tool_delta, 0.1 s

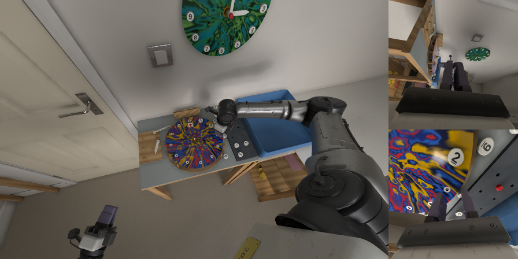R 138 638 365, 1 100 0, 58 0 82, 34. L -296 574 8, 21 -2 98, 0 -100 -2, 8. Base. Head -43 59. Camera 692, 0 86 51, 100 0 0

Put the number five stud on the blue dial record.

R446488501500500501500 L501500500500500500501 B500500500 E500500
